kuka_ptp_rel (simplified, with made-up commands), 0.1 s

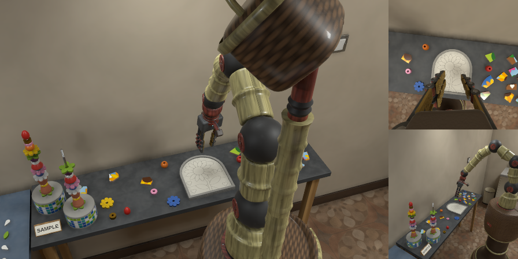R joints 61 5 48 91 7 25 -21, 313 -476 937, 14 -14 -98, -72 -69 0, 43. Torso joints 265. Base. Camera -21 705 2047, 24 -73 -64, -95 -30 -1

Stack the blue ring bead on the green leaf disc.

PTP_REL {A1 2.39, A2 1.44, A3 -0.09, A4 -1.27, A5 0.32, A6 0.08, A7 -0.65}
